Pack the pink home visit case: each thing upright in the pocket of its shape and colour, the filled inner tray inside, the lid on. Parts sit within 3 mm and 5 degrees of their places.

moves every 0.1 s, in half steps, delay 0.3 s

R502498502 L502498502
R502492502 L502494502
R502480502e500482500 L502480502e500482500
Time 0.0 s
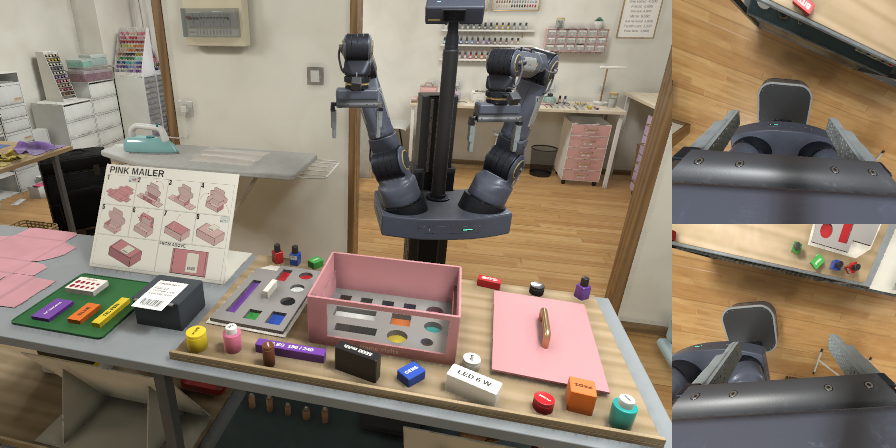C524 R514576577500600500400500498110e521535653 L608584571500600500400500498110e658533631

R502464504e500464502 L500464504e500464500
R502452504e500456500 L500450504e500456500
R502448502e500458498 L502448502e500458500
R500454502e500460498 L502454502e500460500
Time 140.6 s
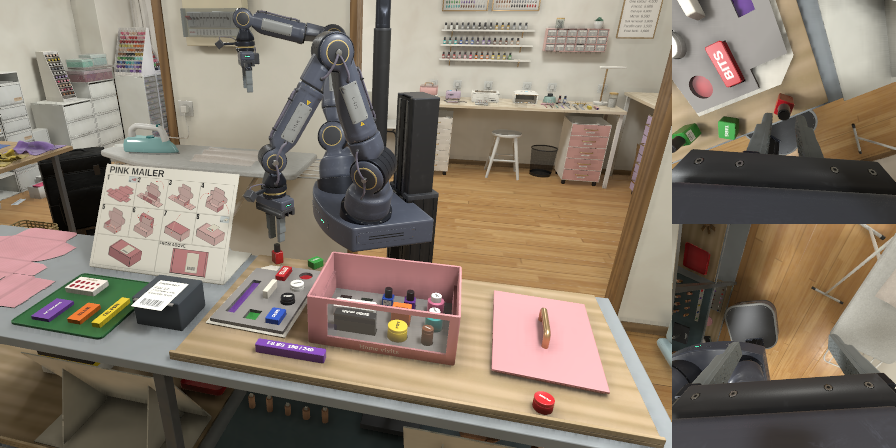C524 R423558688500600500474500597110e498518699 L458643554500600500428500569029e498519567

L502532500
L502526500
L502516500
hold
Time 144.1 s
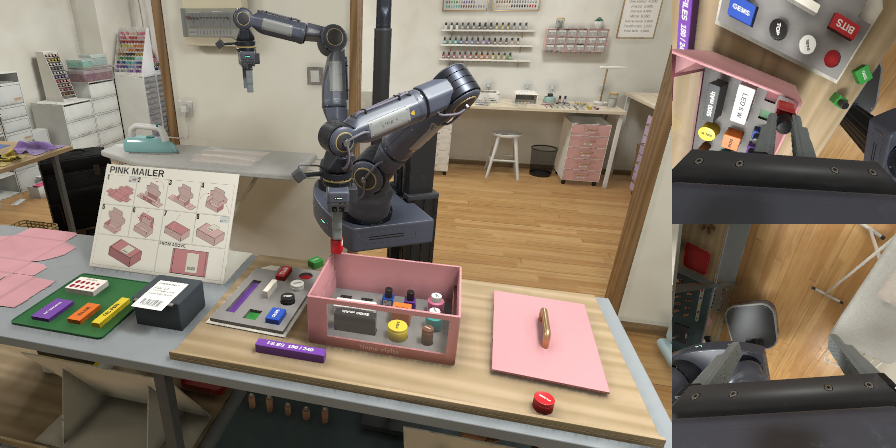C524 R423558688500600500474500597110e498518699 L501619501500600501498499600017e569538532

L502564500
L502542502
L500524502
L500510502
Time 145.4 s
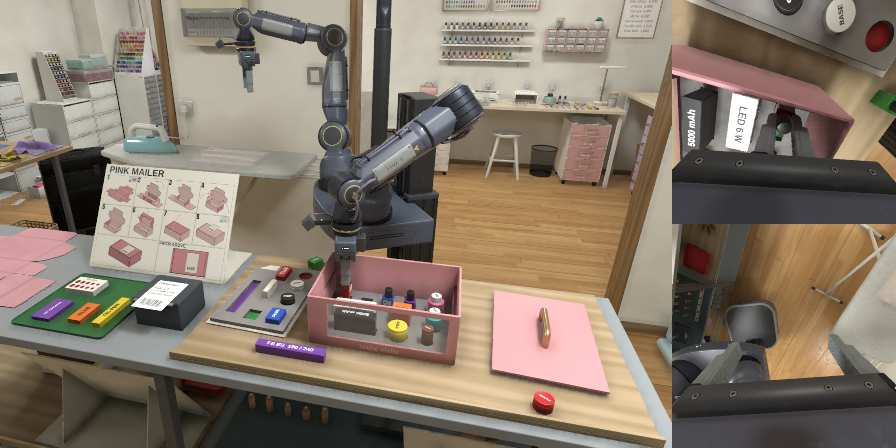C524 R423558688500600500474500597110e498518699 L505645496500600500505500600017e568547521

L502510502
L502510500
L500510500
L500506500
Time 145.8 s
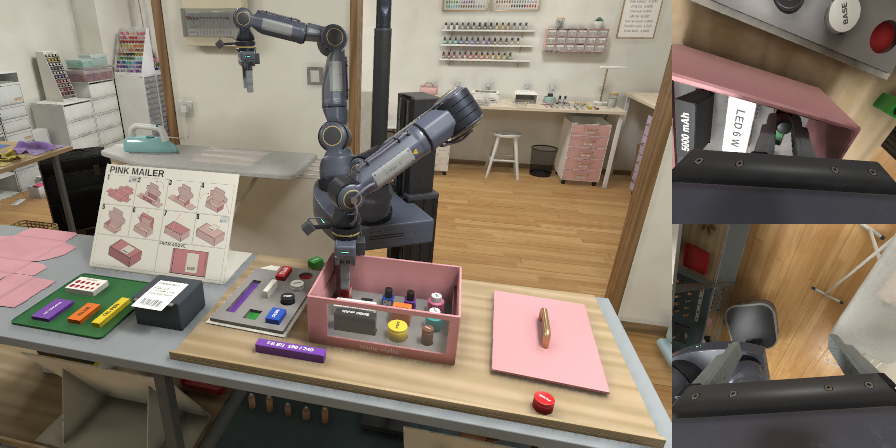C524 R423558688500600500474500597110e498518699 L504647497500600500505500600017e567548519

L500504500500500500510
L502502502500500500508
hold
hold
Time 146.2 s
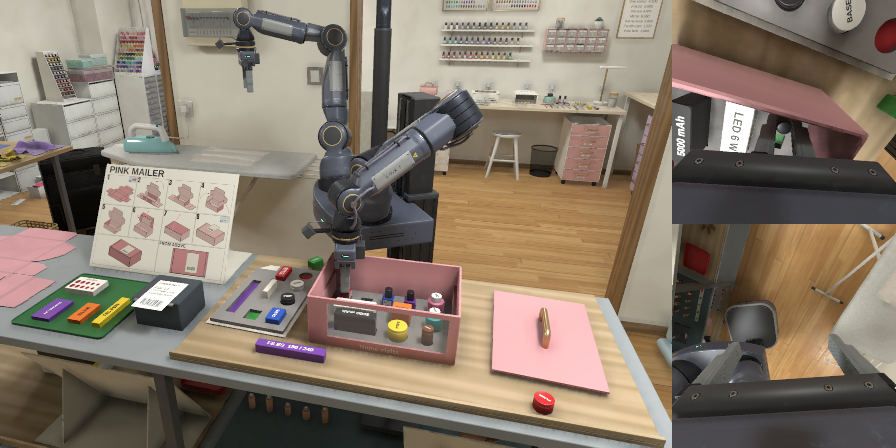C524 R423558688500600500474500597110e498518699 L504650496500600500505500600017e567550518

hold
L500498500
hold
hold
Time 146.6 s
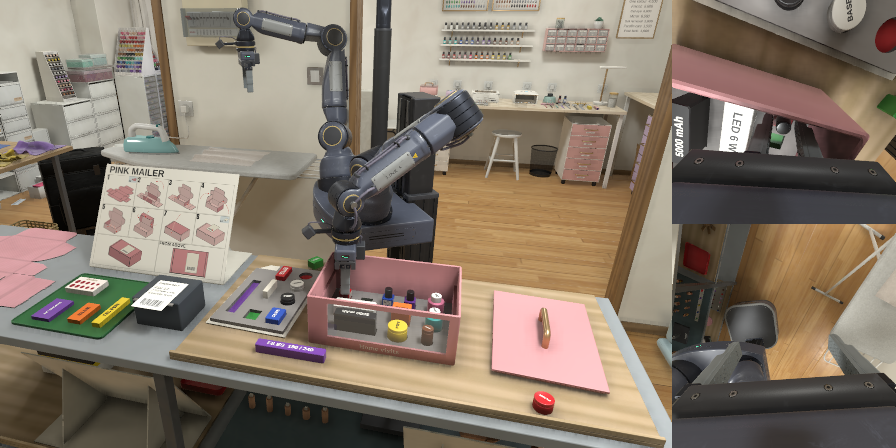C524 R423558688500600500474500597110e498518699 L505650497500600500505500600025e567550518

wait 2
L500480502
L500456502
L500434498
L496418492500502500500
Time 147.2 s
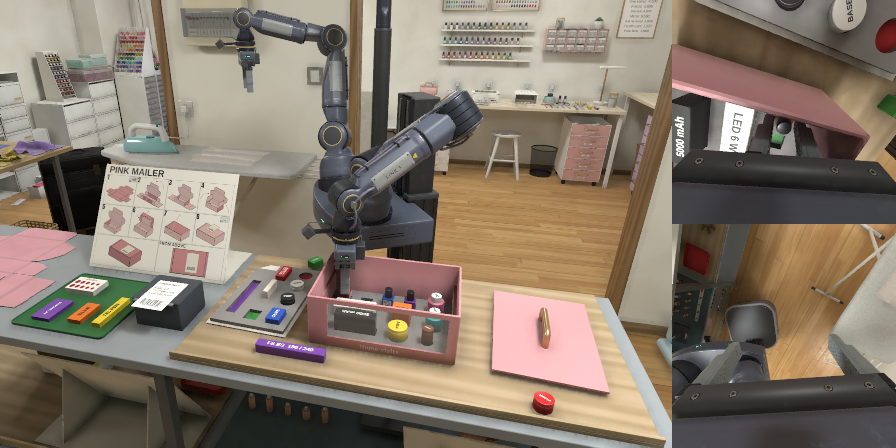C524 R423558688500600500474500597110e498518699 L504649497500600500505500600025e567550518

L483410477500504498500
L470414458500506496507e478488497
L456440433500508494500e460510462
L445470417498510494500e444528435
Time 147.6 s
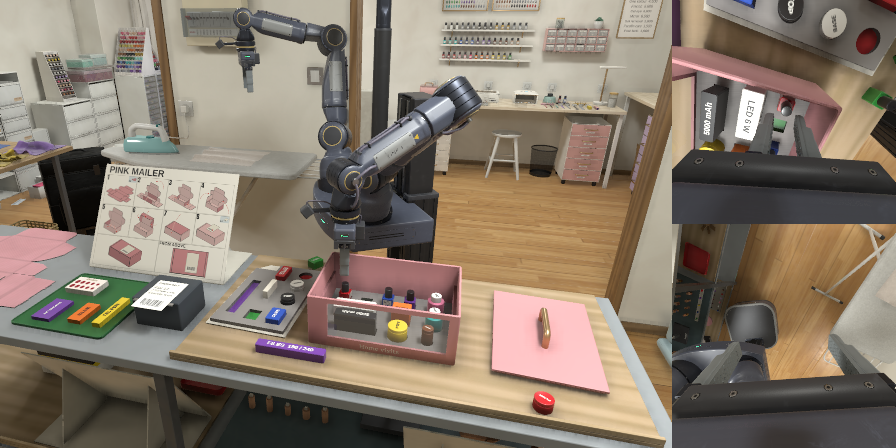C524 R423558688500600500474500597110e498518699 L504634495500600500506500600025e568543525

L437490408498512494500
L437496406498514492500
L439502408498512492500
L439508408496512494500
